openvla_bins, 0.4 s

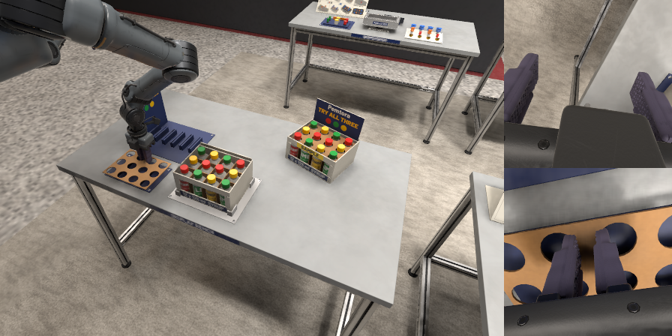R -422 -39 1201, -1 73 68, 91 30 -30, 17. L -668 -550 1368, 2 69 73, 98 12 -15, 94. Base. Camera 826, 1 -73 -68

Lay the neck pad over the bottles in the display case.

128 124 125 128 128 128 1 128 128 128 128 128 128 255 128 128 128
